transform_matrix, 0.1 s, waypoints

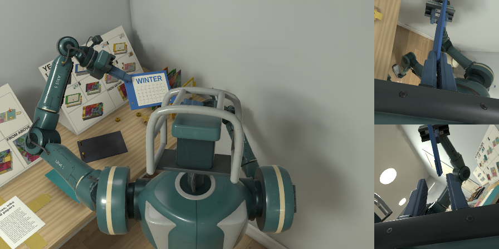R 474 26 209, -23 84 49, 49 53 -69, 30. L 454 213 335, 3 -80 -60, -49 -53 69, 4. Base. Camera -556 30 1071, 73 -1 -68, -1 -100 0
right matrix: 0.843 0.487 -0.227 0.474 -0.082 0.535 0.841 0.026 0.531 -0.691 0.491 0.209; gripper: 0.030
left matrix: 0.869 -0.494 0.035 0.454 -0.271 -0.534 -0.800 0.213 0.414 0.686 -0.598 0.335; gripper: 0.004
base: 0.000 0.000 0.000

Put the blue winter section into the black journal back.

right matrix: 0.843 0.487 -0.228 0.473 -0.082 0.535 0.841 0.043 0.532 -0.690 0.491 0.217; gripper: 0.025
left matrix: 0.865 -0.501 0.035 0.454 -0.275 -0.529 -0.803 0.214 0.421 0.684 -0.595 0.335; gripper: 0.000
